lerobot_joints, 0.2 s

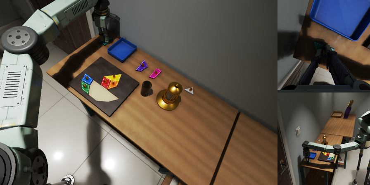R joints -29 98 90 52 84 95 65, 898 40 30, 0 0 -100, -100 -4 0, 10. Torso joints 558. Base. Camera 304 -237 603, 48 2 -88, 23 -97 10
{"j1.pos": -29.4, "j2.pos": 97.7, "j3.pos": 90.3, "j4.pos": 51.6, "j5.pos": 83.8, "j6.pos": 94.7, "j7.pos": 65.3, "grip.pos": 9, "t1.pos": 557.9, "forward.pos": 0.0, "left.pos": 0.0, "turn_left.pos": 0.0}

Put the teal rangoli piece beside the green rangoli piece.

{"j1.pos": -29.1, "j2.pos": 98.6, "j3.pos": 90.0, "j4.pos": 51.0, "j5.pos": 83.3, "j6.pos": 95.6, "j7.pos": 65.6, "grip.pos": 5, "t1.pos": 557.9, "forward.pos": 0.0, "left.pos": 0.1, "turn_left.pos": 0.0}
